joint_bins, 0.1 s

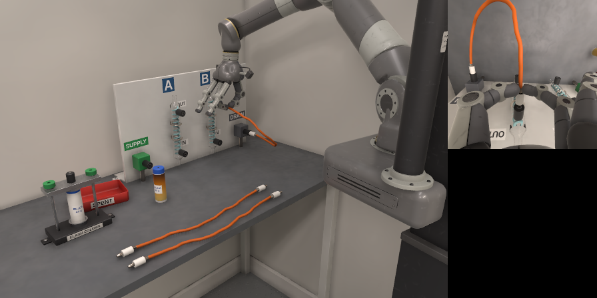R joints 14 46 34 73 -43 77 -107, 724 85 223, 2 8 -100, -25 97 7, 3, tips 0 -17 158, 30 119 162, 0 9 161, -30 114 165. Torso joints 784. Base. Camera -454 780 581, 81 -47 -35, -50 -86 -2

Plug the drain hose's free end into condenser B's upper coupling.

128 129 128 126 128 130 127 0 128 128 128 128 128 128 128 127 128 128 128 128 128 128 128 128
